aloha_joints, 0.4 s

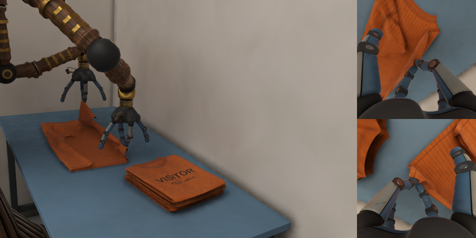R joints 60 58 -122 101 50 -70 -32, 527 -239 884, 0 0 -100, 0 100 0, 0, tips 0 -10 179, 116 0 177, 0 9 178, -115 0 177. L joints 27 -4 -23 115 -1 -112 -104, 497 260 973, 0 0 -100, 16 99 0, 0, tips 0 9 179, 116 0 177, -1 -10 179, -116 0 177. Torso joints 613. Base. Camera -123 -1631 1489, 53 79 -30, 84 -54 7
[0.475, -0.063, -0.406, 2.010, -0.024, -1.948, -1.811, 0.00, 0.000, 0.009, 0.179, 0.116, 0.000, 0.177, -0.001, -0.010, 0.179, -0.116, 0.000, 0.177, 1.041, 1.012, -2.129, 1.757, 0.869, -1.224, -0.557, 0.00, 0.000, -0.010, 0.179, 0.116, 0.000, 0.177, 0.000, 0.009, 0.178, -0.115, 0.000, 0.177, 0.613, 0.000, 0.000, 0.000]

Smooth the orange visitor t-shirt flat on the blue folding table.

[0.307, -0.154, -0.224, 2.061, -0.036, -1.912, -1.987, 0.00, 0.000, -0.022, 0.156, 0.116, 0.000, 0.177, 0.000, 0.032, 0.144, -0.116, 0.000, 0.177, 1.066, 1.010, -2.157, 1.788, 0.848, -1.222, -0.544, 0.00, 0.000, 0.020, 0.157, 0.116, 0.000, 0.177, 0.000, -0.032, 0.144, -0.115, 0.000, 0.177, 0.613, 0.000, 0.000, 0.000]
